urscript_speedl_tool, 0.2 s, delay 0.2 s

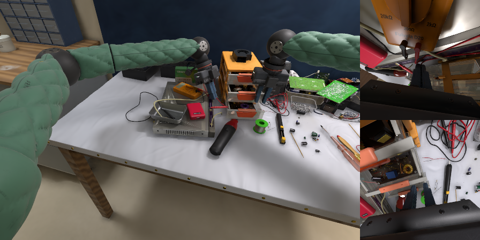R 315 393 599, -4 100 1, 99 4 -16, 18. L 147 427 676, 34 86 -37, 69 3 72, 1. Camera 1233, 0 64 77, 100 0 0

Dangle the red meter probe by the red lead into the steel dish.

speedl(in_tool([0.001, 0.003, 0.000, -0.02, -0.01, -0.01]), a=5) # right
rq_move(214) # right
speedl(in_tool([0.000, 0.000, 0.000, 0.00, 0.00, 0.00]), a=5) # left
rq_move(255) # left
